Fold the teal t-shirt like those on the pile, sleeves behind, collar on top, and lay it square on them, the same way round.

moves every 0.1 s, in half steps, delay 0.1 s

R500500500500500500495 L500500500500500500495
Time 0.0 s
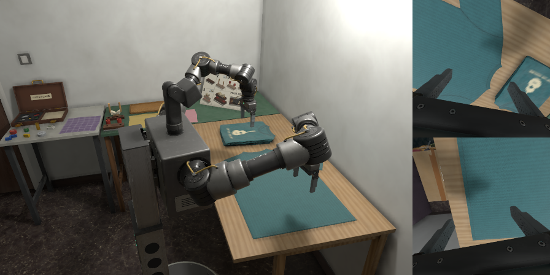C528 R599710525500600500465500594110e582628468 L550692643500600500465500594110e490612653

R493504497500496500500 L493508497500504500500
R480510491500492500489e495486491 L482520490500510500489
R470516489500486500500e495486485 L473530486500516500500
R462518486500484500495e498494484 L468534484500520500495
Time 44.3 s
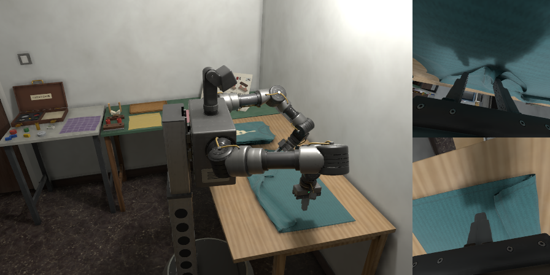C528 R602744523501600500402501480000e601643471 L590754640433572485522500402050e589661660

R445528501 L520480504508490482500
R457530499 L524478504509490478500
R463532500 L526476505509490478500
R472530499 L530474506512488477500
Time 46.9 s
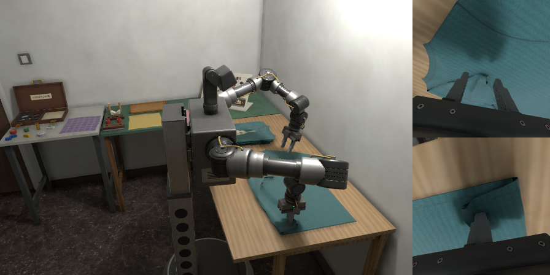C528 R587760519500600500402500479000e603657470 L607739644474597494545506411050e579643677

R500500500
hold
hold
R501488498
R501476498500500500516
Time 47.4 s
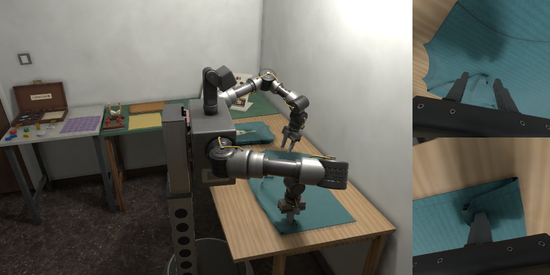C528 R587760519500600500402500479000e603657470 L607739644474596494545506411050e578643678

R503472497
R509474495500500500530
R516480494
R520488493500500500515
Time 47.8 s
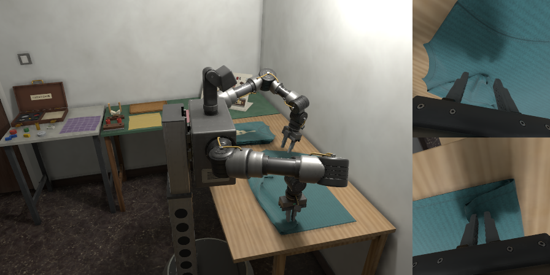C528 R589755518500600500402500479028e602652468 L607739644474596494545507411050e579643678

R522500494
R519508495
R512516497
R505522498
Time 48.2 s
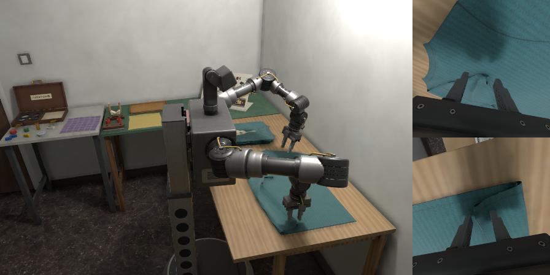C528 R592754517500600500402500479036e601652466 L607739644474596494545507411050e578643678

R501522498
R500520500
R500512500
hold
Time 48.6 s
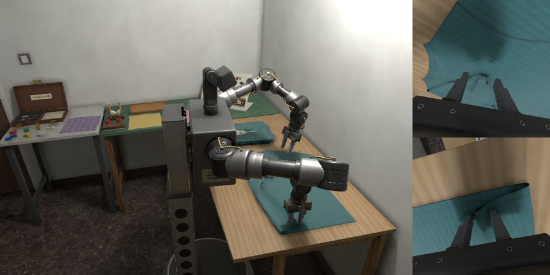C528 R593759517500600500402500479036e601657466 L607739644474596494545507411050e578643678

hold
R500500500500500500490
hold
hold
hold
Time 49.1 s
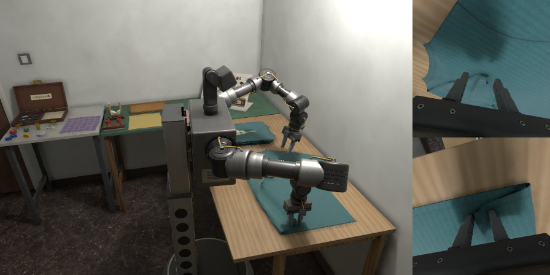C528 R593759516500600500402500479026e601657466 L607739644474596494545507411050e578643678

R500500500500500500490
hold
R500500500500500500497
hold
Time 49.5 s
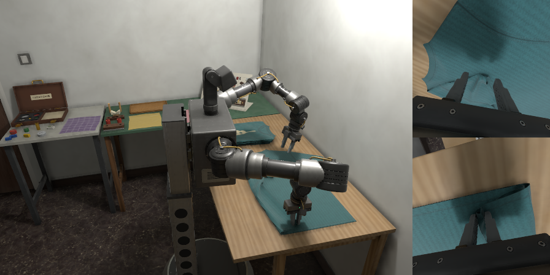C528 R593759516500600500402500479016e601657466 L607739644474596494545507411050e578643678

R500500500500500500494
R500500500500500500494
R500500500500500500495
hold
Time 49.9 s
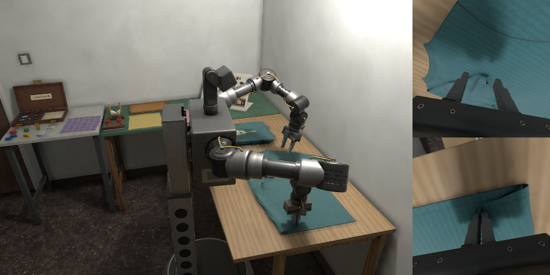C528 R593759517500600500402500479004e601657466 L607739644474596494545507411050e578643678

hold
hold
hold
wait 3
R496490498
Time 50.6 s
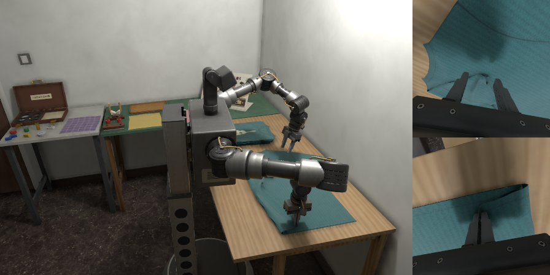C528 R593759517500600500402500479003e601657466 L607739644474596494545507411050e578643678

R491478496
R484466491e494470493
R479462487e492464488 L500498500
R475460483
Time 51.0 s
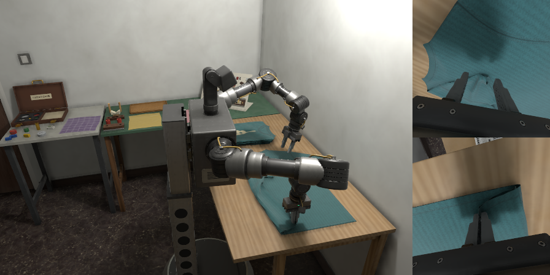C528 R591755515500600500402500479003e601654465 L607739644474596494545507411050e579643678

R473464478 L500500500
R475470477
R481478477
R491492479
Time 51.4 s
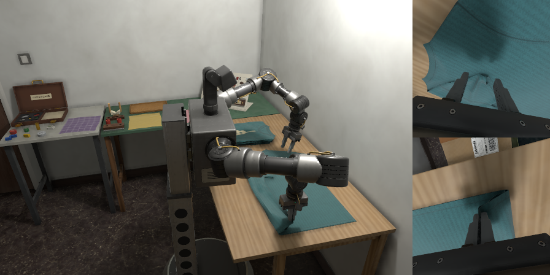C528 R586747511500600500402500479003e598647460 L607739644474596494545507411050e579643677

R500502478
R511516485
R516526492
R518532499
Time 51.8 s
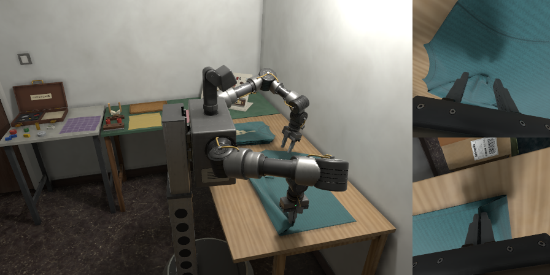C528 R587750508500600500402500479003e596649456 L607739644474596494545507411050e579643677

R517534501
R516532503
R514526502
R508516501
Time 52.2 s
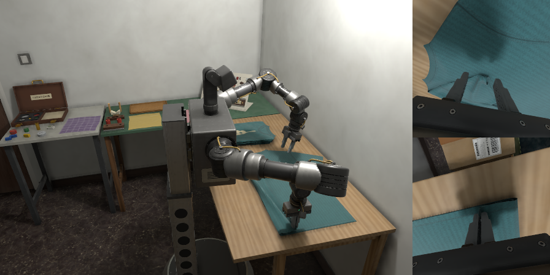C528 R590756508500600500402500479003e597653457 L607739644474596494545507411050e579643677

hold
hold
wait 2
R499502502 L511500500503498497500
R500504504500500500515 L523502503508494492500
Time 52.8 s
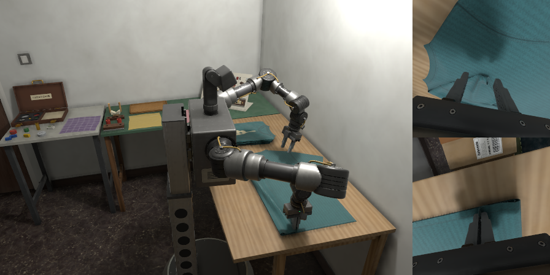C528 R591757508500600500402500479003e597655457 L607739644474596494545507411050e579643677

R506504507 L531502504508490490500
R513500505500500500531 L535502504508490490497
R518496503e502492510 L537502505511488489500
R522494505500500500520e502488505 L539504506512488488500
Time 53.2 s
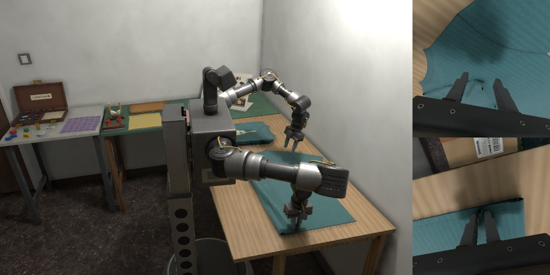C528 R592758509500600500402500479022e598656458 L613739644480598498550508414050e580643675

R526490505e501490507 L543504507513486486500
R529486508e501486503 L543504505513486486500
R526484506e501486507 L545506506515484485500
R522482505e500484504 L545506506515484485500
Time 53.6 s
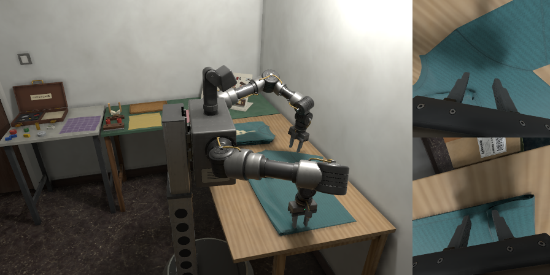C528 R598755510500600500402500479042e598652459 L622740646490599506560511421047e583644669

R524478506 L547506507516484483500
R529476508 L547506507516482483497
R537476509 L546508509516482483497
R545478512 L546510509516482483500
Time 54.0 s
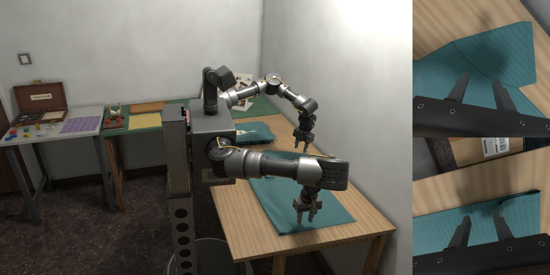C528 R602752511500600500402500479042e598650460 L631741647498599515569512429047e585645665

R553478514 L544512508517482481500
R557480515 L543512507517482481500
R564482518 L540512508516484483500
R568486518e512486538 L537512509516484483500
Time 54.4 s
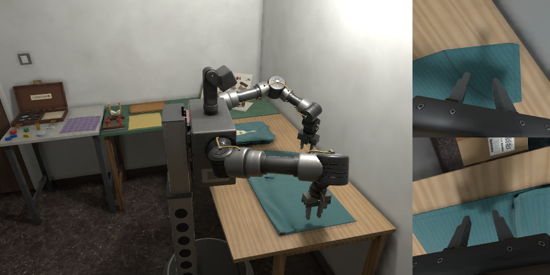C528 R613747514500600500402500479042e599647463 L640743649507596527579510440044e589648658

R574490520 L536514508516484483500
R577494519 L536514508515484485497
R577500519 L532514507514484487497
R575506518 L530514506514486487500
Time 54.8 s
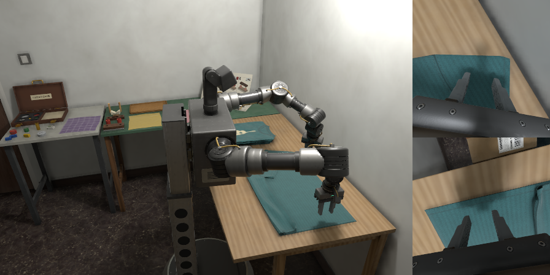C528 R629745519500600500402500479042e603646474 L648747651514591539587507452041e592655647

R570510519 L526516506514486487500
R566514519 L524516506512488488500
R558516516 L520516504509490489500
R551522513 L519514506509490489500
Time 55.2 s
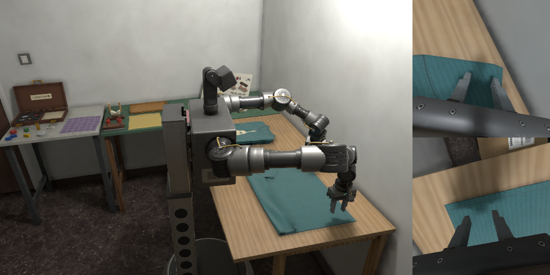C528 R643747523499600500402499479042e606650484 L654750652518586549592503461041e593662639

R543524512 L518514503508492492500
R536526508 L514514502506494496497
R529526508 L512514503503498497497e498530484
R522524505 L510514502e499530491
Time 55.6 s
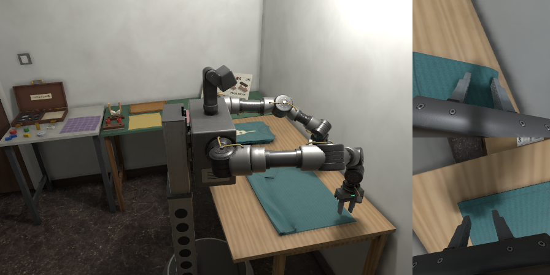C528 R652752525499600500402499479042e607656493 L657753653519582554594501466038e594668633

R516522504 L507512503e498526495
R510522502 L506512500
L504506502
R502504501
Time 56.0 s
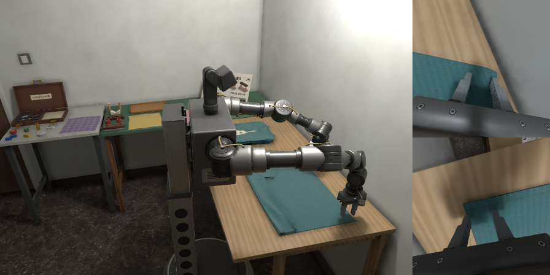C528 R655757525500600500402500479042e608659496 L658755653519582554594500466038e593672632

hold
hold
hold
R500504500 L500504500
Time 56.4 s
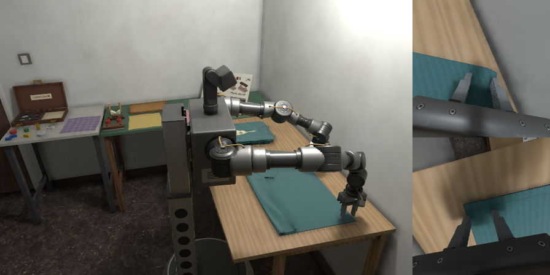C528 R655757526500600500402500479042e608659496 L659755654520582554594500466038e593672632

R500506500 L501506498
R498510499 L501510498
R498510499 L501510498
R498512499 L501512498
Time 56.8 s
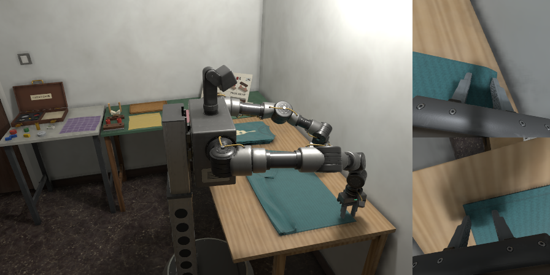C528 R655759525500600500402500479042e608661496 L659757653519582554594500466038e593674631

R500510500 L499512497
R500510500 L498512499
R500506500 L499508502
R498504499
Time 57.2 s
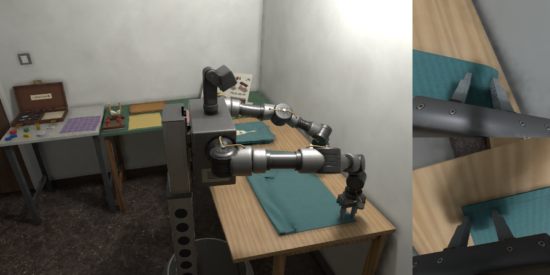C528 R655761525500600500402500479042e608662496 L659759653520582554594500466038e593676630

hold
hold
R498504499500500500493 L497504501500500500494
R496504498500500500490 L495504502500500500490
